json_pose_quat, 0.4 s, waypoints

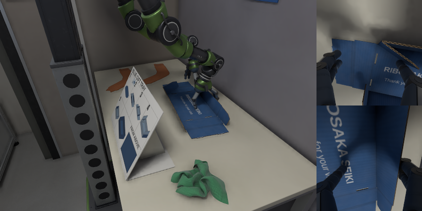R 511 -98 31, 21 -1 -98, 98 -5 21, 99, tips 0 -59 145, 12 58 147, -12 58 146. L 526 116 57, 0 11 -99, -3 -99 -11, 120, tips 0 69 145, 12 -68 147, -12 -68 147. Base. Camera -3 -937 625, 24 81 -53, 95 -30 -4
{"right": {"position": [0.511, -0.098, 0.031], "rotation": [0.078, 0.720, 0.686, 0.074], "gripper": 0.099, "thumb": [0.000, -0.059, 0.145], "index": [0.012, 0.058, 0.147], "middle": [-0.012, 0.058, 0.146]}, "left": {"position": [0.526, 0.116, 0.057], "rotation": [0.054, -0.998, 0.017, 0.000], "gripper": 0.120, "thumb": [0.000, 0.069, 0.145], "index": [0.012, -0.068, 0.147], "middle": [-0.012, -0.068, 0.147]}, "base": [0.000, 0.000, 0.000]}

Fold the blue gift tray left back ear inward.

{"right": {"position": [0.512, -0.099, 0.025], "rotation": [0.090, 0.719, 0.684, 0.084], "gripper": 0.097, "thumb": [0.000, -0.056, 0.146], "index": [0.012, 0.059, 0.147], "middle": [-0.012, 0.059, 0.147]}, "left": {"position": [0.528, 0.115, 0.056], "rotation": [0.054, -0.998, 0.031, -0.001], "thumb": [0.000, 0.070, 0.145], "index": [0.012, -0.068, 0.146], "middle": [-0.012, -0.068, 0.146]}}
